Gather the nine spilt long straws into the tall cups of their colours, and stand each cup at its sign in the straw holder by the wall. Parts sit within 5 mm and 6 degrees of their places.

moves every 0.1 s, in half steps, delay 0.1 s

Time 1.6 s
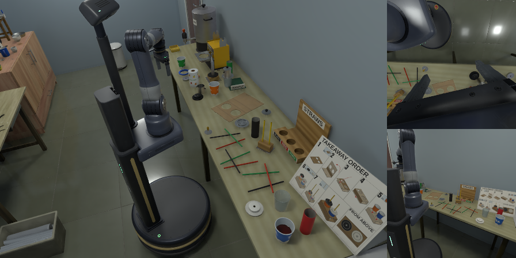C539 R436694639501600501446500584110e424612559

B521566453
B520564454
B519561455
B517557459
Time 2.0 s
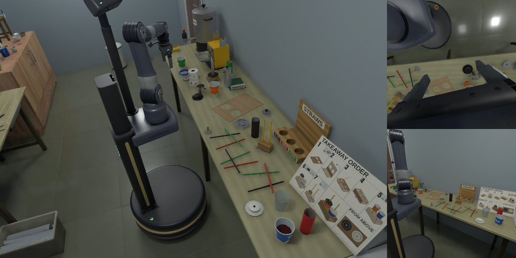C539 R441694664501600500459500591110e417612586

B516554461
B514548466
B513543469
B511536474
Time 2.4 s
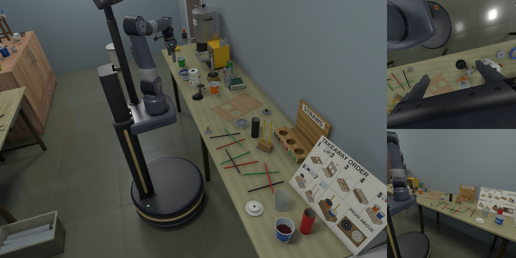C539 R446694682501600500469500595110e414612607

R501498496 B509531478
B506524483
B504516488
B502508494
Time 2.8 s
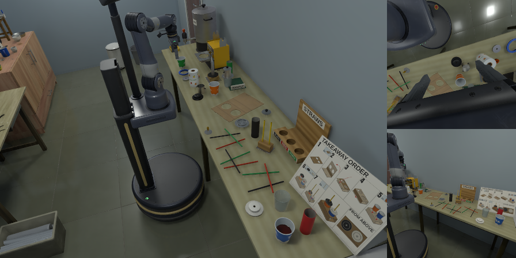C539 R450694691501600500474500597110e414612618

hold
hold
hold
hold
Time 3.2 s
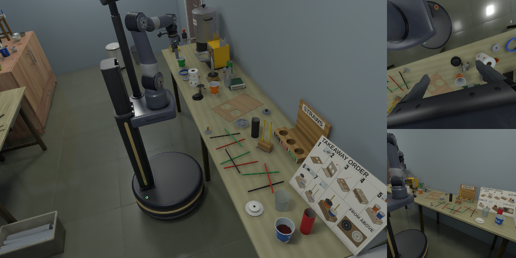C539 R450694691501600501474500597110e414612618

hold
hold
R509510486496494501460
R519522471494488503460
R530536457490480504460
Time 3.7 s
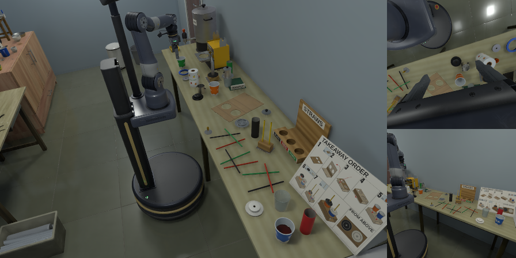C539 R451695689500600498471501596104e414612619

R537544447487476504460
R543550438484472504460
R546552433483470505460
R547554431483468505460
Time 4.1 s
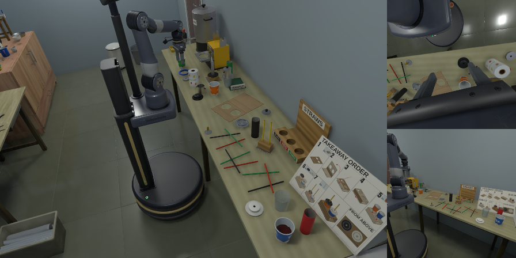C539 R460706677498599488453510588068e417612624

R547554431483468505461
R547554431483468505500
R549554430483468505500
R549554430483468505500
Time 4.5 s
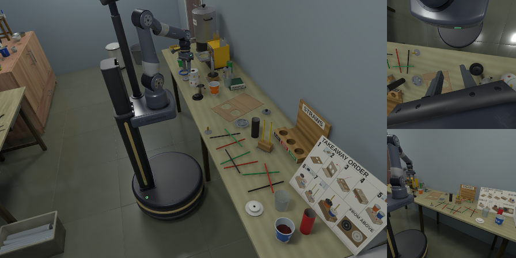C539 R471718662497597475433517572032e424612631

R549554430483468505500
R550554431483468505500
R550550434484468504500
R549552433486468505500
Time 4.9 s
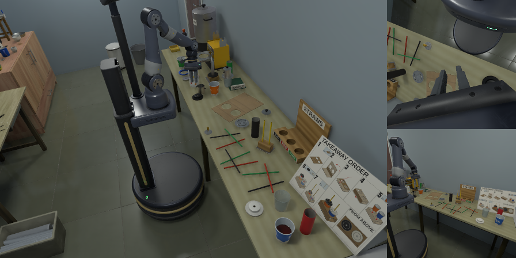C539 R482730647500593462417521551024e436615637

R549552433484468507500
R550552431483466505500
R552552433484468504500
R550550434486468505500
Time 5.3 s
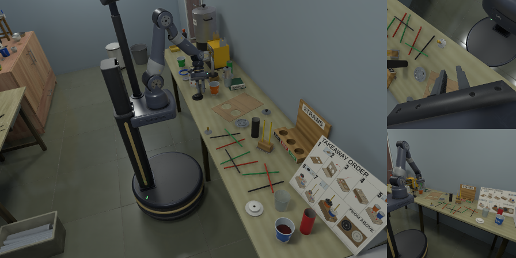C539 R493742632506588452406521527024e451620641

R552550433484468507500
R553550434484468507500
R552550436486468505500
R550550437487468507500
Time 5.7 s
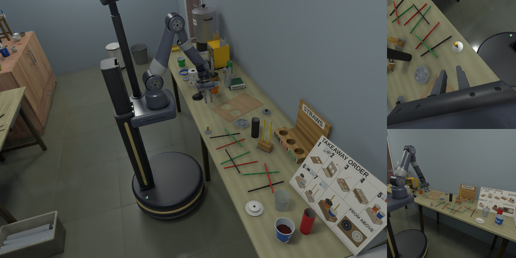C539 R504753618513582444401517501024e467629640

R552550436486466508500
R553548437486466505500
R553550437486468505500
R549548441487470507500
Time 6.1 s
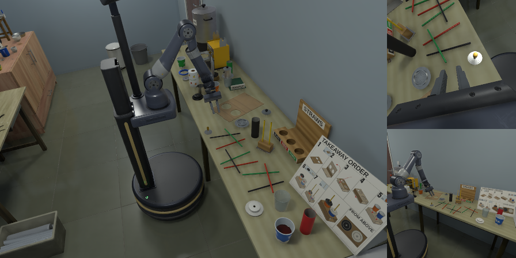C539 R515764603522577440404509475024e482640634

R543542447489472506500
R537534455491476503500
R526524469494482503500
R513512485
